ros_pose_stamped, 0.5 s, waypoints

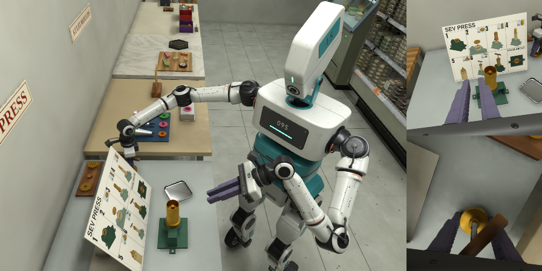R 512 -534 19, 0 0 -100, -43 -90 0, 54. L 509 1 310, 61 -55 -57, -67 -74 0, 17. Base. Camera 999 428 1103, -55 -54 -63, -73 68 5
right_pose: {position: {x: 0.5119, y: -0.5344, z: 0.0193}, orientation: {x: -0.976, y: 0.219, z: -0.001, w: 0.001}}
right_gripper: {position: 0.0541}
left_pose: {position: {x: 0.5092, y: 0.0014, z: 0.3101}, orientation: {x: 0.827, y: -0.321, z: 0.431, w: 0.166}}
left_gripper: {position: 0.0174}
base: {forward: 0.0000, left: 0.0000, turn_left: 0.000}

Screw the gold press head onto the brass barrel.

right_pose: {position: {x: 0.4812, y: -0.4779, z: 0.0672}, orientation: {x: -0.998, y: 0.070, z: -0.001, w: 0.001}}
right_gripper: {position: 0.0442}
left_pose: {position: {x: 0.5090, y: 0.0017, z: 0.3103}, orientation: {x: 0.825, y: -0.323, z: 0.433, w: 0.166}}
base: {forward: 0.0005, left: 0.0002, turn_left: 0.001}
